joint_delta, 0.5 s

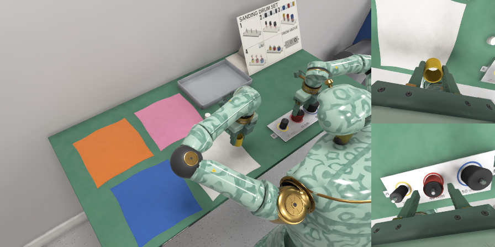R joints 128 58 -89 133 -111 117 -142, 420 -218 70, 0 0 -100, 0 -100 0, 63. L joints 137 42 -90 123 155 -115 120, 432 146 121, -1 0 -100, 0 -100 0, 36. Torso joints 131. Base. Camera 27 675 958, 53 -38 -76, -58 -82 0

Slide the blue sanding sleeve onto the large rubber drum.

R525354505338510524476508 L500500500500500500500496 B500500500
